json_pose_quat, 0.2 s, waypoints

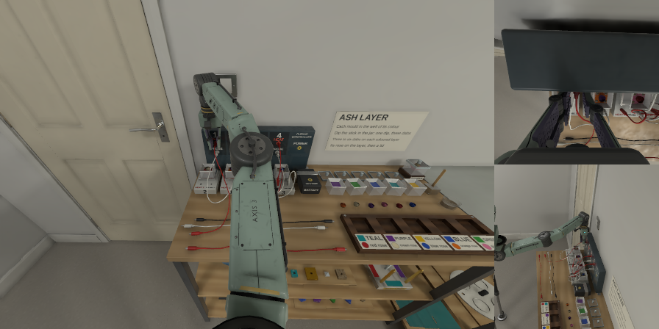R 901 156 974, 7 0 -100, 3 -100 0, 20. Base. Camera 243 2 1344, 81 1 -59, 2 -100 0
{"arm": {"position": [0.901, 0.156, 0.974], "rotation": [0.000, 0.999, 0.014, 0.036], "gripper": 0.020}, "base": [0.000, 0.000, 0.000]}

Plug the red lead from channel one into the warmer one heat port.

{"arm": {"position": [0.883, 0.156, 1.008], "rotation": [0.000, 0.999, 0.014, 0.037]}}
